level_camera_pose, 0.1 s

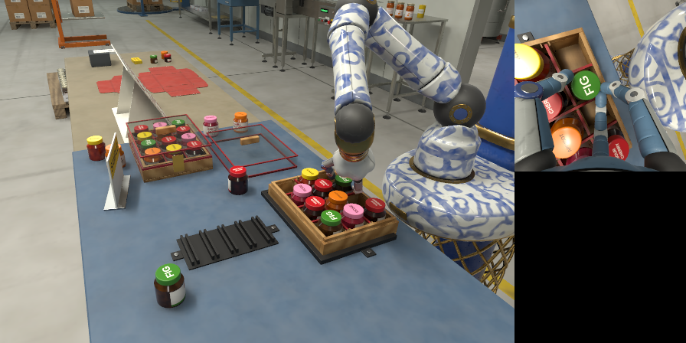R 241 473 793, 23 81 54, 91 3 -42, 30, tips 0 -51 146, 8 4 146, -7 5 145. Base. Camera 545, 1 49 87, 100 -2 0
R560618448523581554591503458030t500500500i500500500m500500500 B500500500

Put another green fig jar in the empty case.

R560615448522581554591503458038t500495500i506503500m494503500
